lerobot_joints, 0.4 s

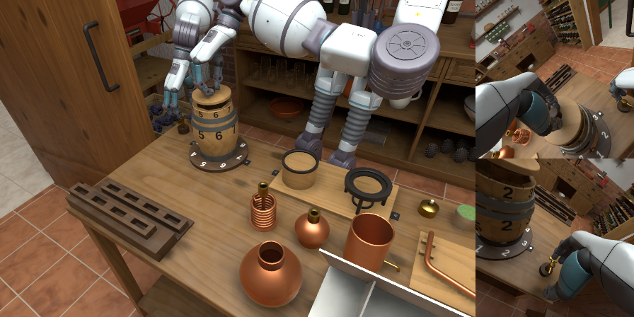R joints 41 61 -60 110 42 -51 34, 573 -286 97, -8 -3 -100, 94 32 -9, 68, tips 21 14 153, 33 102 155, 9 102 155. L joints 63 23 -75 115 24 -100 81, 576 -70 255, 0 0 -100, -100 -8 0, 16, tips 21 -36 153, 30 -74 155, 6 -69 154. Torso joints 568. Base. Camera 996 644 654, -44 -63 -64, -79 61 -6
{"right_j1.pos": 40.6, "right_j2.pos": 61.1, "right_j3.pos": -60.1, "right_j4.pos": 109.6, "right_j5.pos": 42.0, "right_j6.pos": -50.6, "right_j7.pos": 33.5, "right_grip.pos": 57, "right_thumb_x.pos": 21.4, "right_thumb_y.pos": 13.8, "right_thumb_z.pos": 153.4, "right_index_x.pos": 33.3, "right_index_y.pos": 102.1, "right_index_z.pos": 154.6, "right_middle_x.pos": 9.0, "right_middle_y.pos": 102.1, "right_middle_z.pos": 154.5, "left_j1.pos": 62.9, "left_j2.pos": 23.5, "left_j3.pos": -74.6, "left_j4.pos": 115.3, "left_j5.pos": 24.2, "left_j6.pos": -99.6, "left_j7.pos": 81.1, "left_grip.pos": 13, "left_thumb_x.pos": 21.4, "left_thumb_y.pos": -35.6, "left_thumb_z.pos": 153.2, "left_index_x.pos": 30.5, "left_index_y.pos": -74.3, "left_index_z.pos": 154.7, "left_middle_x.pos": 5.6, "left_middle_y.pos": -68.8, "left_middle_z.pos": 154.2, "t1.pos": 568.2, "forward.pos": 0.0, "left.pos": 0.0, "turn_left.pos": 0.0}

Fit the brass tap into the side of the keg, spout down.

{"right_j1.pos": 41.4, "right_j2.pos": 59.9, "right_j3.pos": -60.3, "right_j4.pos": 108.2, "right_j5.pos": 42.8, "right_j6.pos": -50.8, "right_j7.pos": 32.2, "right_grip.pos": 55, "right_thumb_x.pos": 21.4, "right_thumb_y.pos": 15.8, "right_thumb_z.pos": 153.4, "right_index_x.pos": 33.3, "right_index_y.pos": 101.1, "right_index_z.pos": 154.6, "right_middle_x.pos": 9.0, "right_middle_y.pos": 101.1, "right_middle_z.pos": 154.6, "left_j1.pos": 62.4, "left_j2.pos": 23.4, "left_j3.pos": -74.8, "left_j4.pos": 114.6, "left_j5.pos": 23.6, "left_j6.pos": -98.9, "left_j7.pos": 81.0, "left_grip.pos": 1, "left_thumb_x.pos": 22.4, "left_thumb_y.pos": -49.2, "left_thumb_z.pos": 150.0, "left_index_x.pos": 29.2, "left_index_y.pos": -65.4, "left_index_z.pos": 151.5, "left_middle_x.pos": 6.2, "left_middle_y.pos": -64.1, "left_middle_z.pos": 152.5, "t1.pos": 568.2, "forward.pos": 0.0, "left.pos": -0.1, "turn_left.pos": 0.0}
